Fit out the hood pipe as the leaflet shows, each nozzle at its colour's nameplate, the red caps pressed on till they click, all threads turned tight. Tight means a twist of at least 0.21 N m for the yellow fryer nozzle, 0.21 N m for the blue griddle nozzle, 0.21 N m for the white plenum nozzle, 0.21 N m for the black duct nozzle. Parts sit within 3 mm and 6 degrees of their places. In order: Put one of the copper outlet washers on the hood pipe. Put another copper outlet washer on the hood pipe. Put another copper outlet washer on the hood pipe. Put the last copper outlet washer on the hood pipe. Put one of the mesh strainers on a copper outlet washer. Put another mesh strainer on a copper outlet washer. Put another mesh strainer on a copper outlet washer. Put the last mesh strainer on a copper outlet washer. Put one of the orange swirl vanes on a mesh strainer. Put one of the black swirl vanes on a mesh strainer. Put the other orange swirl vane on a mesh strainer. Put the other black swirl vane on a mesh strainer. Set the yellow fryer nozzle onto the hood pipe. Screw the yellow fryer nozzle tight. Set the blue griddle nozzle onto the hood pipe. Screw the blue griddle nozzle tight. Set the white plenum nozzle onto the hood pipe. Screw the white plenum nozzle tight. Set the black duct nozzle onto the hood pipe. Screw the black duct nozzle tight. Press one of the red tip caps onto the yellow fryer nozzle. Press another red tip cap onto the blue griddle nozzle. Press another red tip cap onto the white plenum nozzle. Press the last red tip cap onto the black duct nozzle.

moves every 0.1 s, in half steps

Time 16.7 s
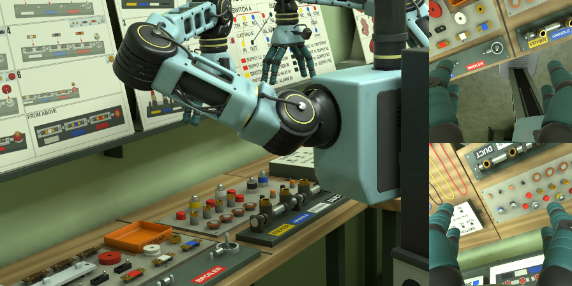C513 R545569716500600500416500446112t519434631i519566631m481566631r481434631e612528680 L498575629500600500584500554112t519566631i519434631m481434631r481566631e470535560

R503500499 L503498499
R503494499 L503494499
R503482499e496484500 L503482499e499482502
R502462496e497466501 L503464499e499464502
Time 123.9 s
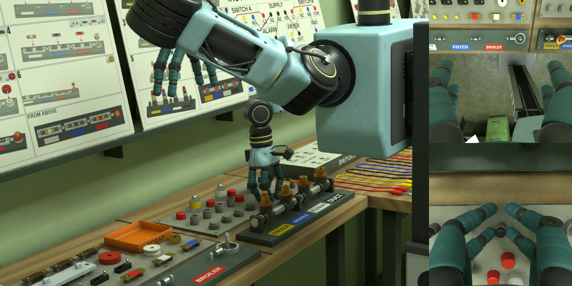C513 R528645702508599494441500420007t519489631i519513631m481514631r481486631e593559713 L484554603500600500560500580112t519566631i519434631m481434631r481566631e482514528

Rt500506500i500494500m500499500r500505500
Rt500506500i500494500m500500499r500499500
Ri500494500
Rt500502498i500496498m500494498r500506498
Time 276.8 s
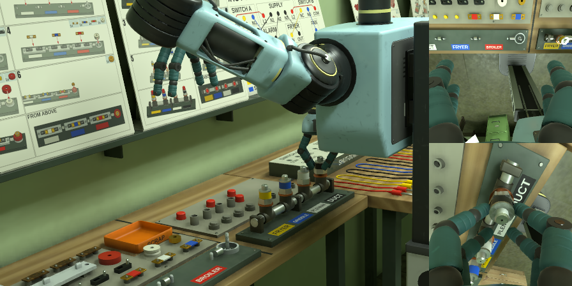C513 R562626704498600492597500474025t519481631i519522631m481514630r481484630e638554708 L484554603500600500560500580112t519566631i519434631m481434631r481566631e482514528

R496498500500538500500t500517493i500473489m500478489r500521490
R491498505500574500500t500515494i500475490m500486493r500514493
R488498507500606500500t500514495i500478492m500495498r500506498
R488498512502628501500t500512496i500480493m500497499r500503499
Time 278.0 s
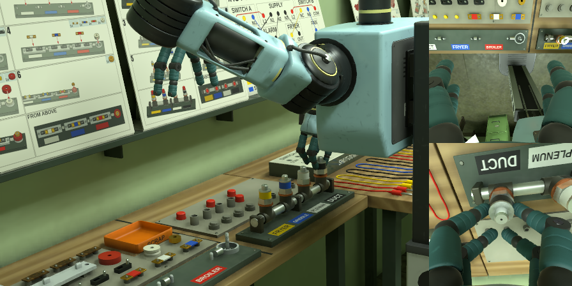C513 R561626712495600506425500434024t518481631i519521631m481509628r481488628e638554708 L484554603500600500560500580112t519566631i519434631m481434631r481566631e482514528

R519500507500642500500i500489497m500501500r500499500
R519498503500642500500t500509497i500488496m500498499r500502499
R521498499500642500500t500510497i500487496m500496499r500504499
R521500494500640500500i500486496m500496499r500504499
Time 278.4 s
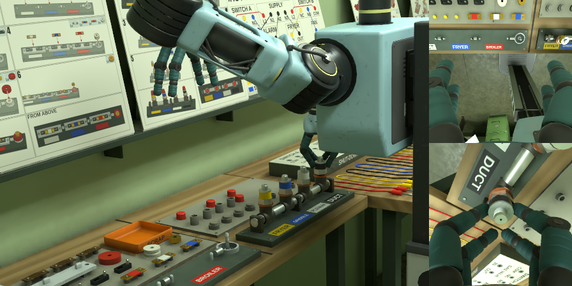C513 R564626713501600508401500513023t518481631i519521631m481508627r481490628e638555708 L485554603500600500560500580112t519566631i519434631m481434631r481566631e482514528

R518500491502640501500
R515498487500642500500i500487496m500499500r500501500
R512498484500642500500t501509498i500489497m500502501r500498501
R510500480500642500500t501508498i500491498m500503501r500497501
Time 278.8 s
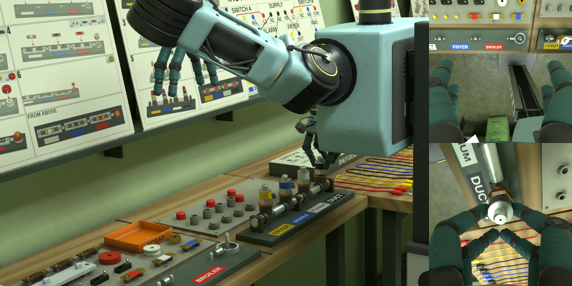C513 R567626711507600505445500583024t518480632i519520631m481507628r481490628e638555708 L485554603500600500560500580112t519566631i519434631m481434631r481566631e482514528

R505500480500642500500t501507498i499492498m500504501r500496501
R502500479500642500500i499494498m500504501r500496501e496496503
R497500479500640500500t500506498m500504501r500496501
R494500479500640500500t500507498i499493498m500502501r500498501
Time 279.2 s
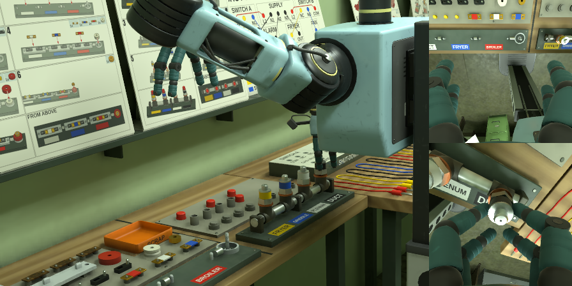C513 R568626707508600498526500597024t518481631i519521631m481511629r481486629e638555708 L484554603500600500560500580112t519566631i519434631m481434631r481566631e482514528

R491500482500642500500t500508498i499490498m500499500r500501500
R487500485500642500500t500510497i499488497m500496499r500504499
R486498487500634500500t500509497
R489498490500594500500t500508497i499489496m500498499r500502499
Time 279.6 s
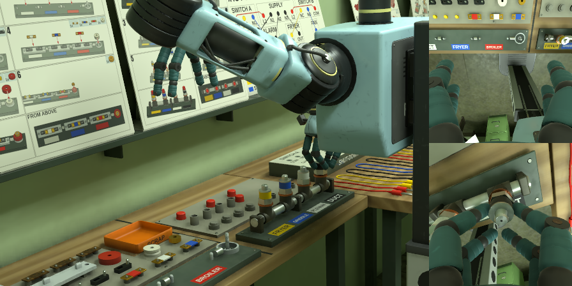C513 R565626705504600493588500547023t518481631i519521632m481509628r481489629e638555708 L484554603500600500560500580112t519566631i519434631m481434631r481566631e482514528

Rt500507498i499491497m500501500r500499500
Rt500506498i499492498m500503501r500497501
Ri499492498m500504501r500496501
Ri499491498m500502501r500498501
Ri499490497
R501500498500502500500t500503499i500495499m500499500r500501500
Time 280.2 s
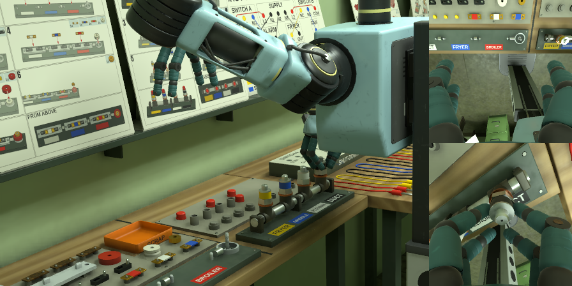C513 R565626704503600492593500536024t518482631i519522632m481511629r481486629e638555708 L484554603500600500560500580112t519566631i519434631m481434631r481566631e482514528

Rt500499500i500500499
Rt500498500i500502500m500502500r500498500
Rt500496500i500504500m500504500r500496500
Rt500491500i500509500m500513501r500490501
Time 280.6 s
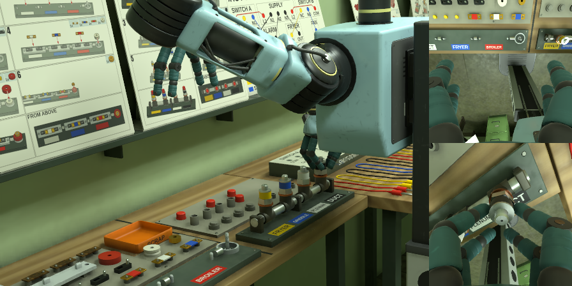C513 R565626704503600492594500535028t518479631i519524631m481513629r481485629e638555708 L484554603500600500560500580112t519566631i519434631m481434631r481566631e482514528

Rt500493500i500507500m500513502r500489501
R503498499502488501500i500502500m500511502r500491501
R506498501502466501500m500507501r500494501
R509498504500434500500
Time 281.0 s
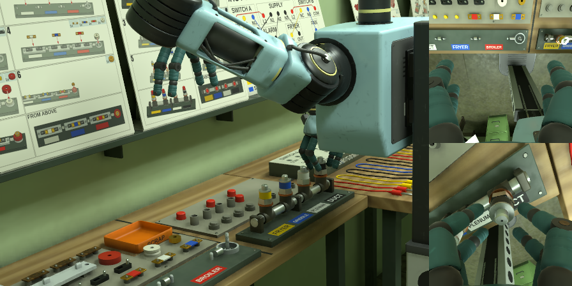C513 R565626704504600493591500542040t518472631i519529632m481525631r481474631e638555708 L484554603500600500560500580112t519566631i519434631m481434631r481566631e482514528

R512498508500400500500
R513500511500376500500
R514500513500364500500r500499500
R510500516500360500500
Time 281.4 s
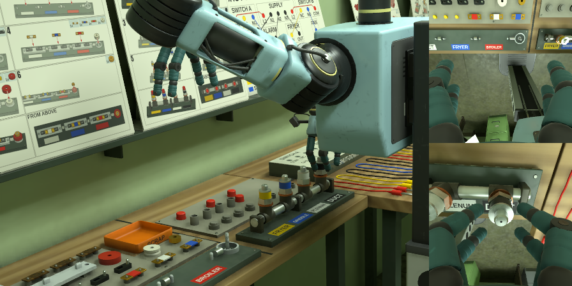C513 R567626706507600497545500589040t518472631i519528632m481527631r481473631e638555708 L484554603500600500560500580112t519566631i519434631m481434631r481566631e482514528

R506498519500360500500
R500498518500360500500
R496498518500360500500
R492498516500360500500
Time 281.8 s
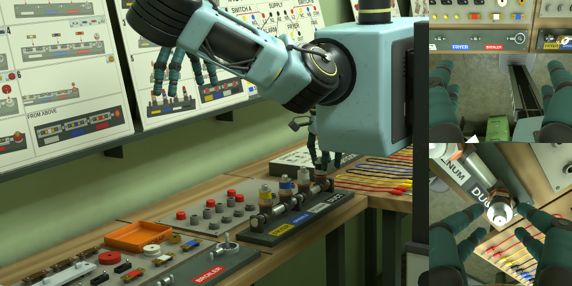C513 R567626710508600503463500593040t518472631i519528632m481527631r481472631e638555708 L484554603500600500560500580112t519566631i519434631m481434631r481566631e482514528

R490498515500358500500
R488498512502358501500
R485500508502360501500
R483500503502360501500
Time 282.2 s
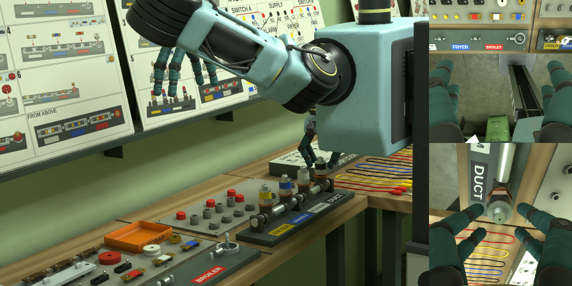C513 R565626712503600507410500543040t518472631i519528632m481527631r481472631e639555708 L484554603500600500560500580112t519566631i519434631m481434631r481566631e482514528

R480498499501360498500
R482498496501358498500
R482498491500360500500
R484500488500360500500
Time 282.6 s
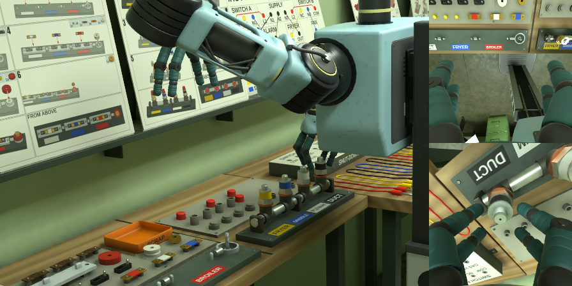C513 R562626712496600507413500451040t518472631i519528632m481527631r481472631e638555708 L484554603500600500560500580112t519566631i519434631m481434631r481566631e482514528

R487498485502360501500
R491498482502358501500
R494498479500358500500
R497500479500360500500
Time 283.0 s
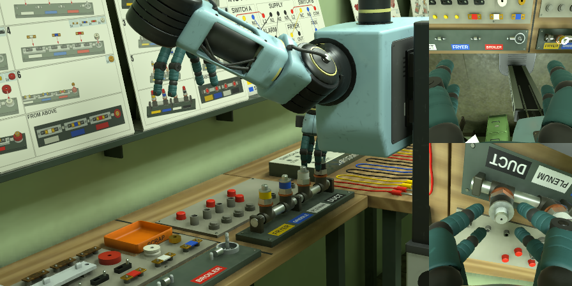C513 R559626710492600502479500402040t518472631i519528632m481527631r481472631e639555708 L484554603500600500560500580112t519566631i519434631m481434631r481566631e482514528

R502500479500360500500e498494504
R506500478500360500500
R510498480500360500500
R515498483500360500500
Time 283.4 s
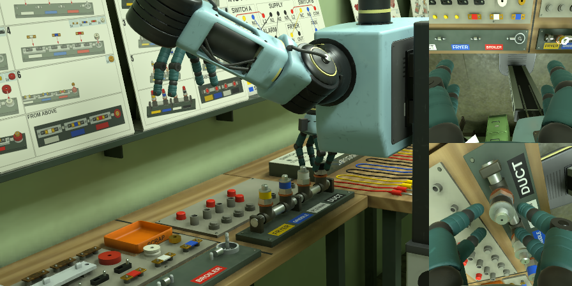C513 R560626706494600495559500419040t518472631i519528632m481527631r481472631e638554708 L484554603500600500560500580112t519566631i519434631m481434631r481566631e482514528

R518498486500360500500
R516498490500384500500
R510500494500430500500
R504500497500470500500
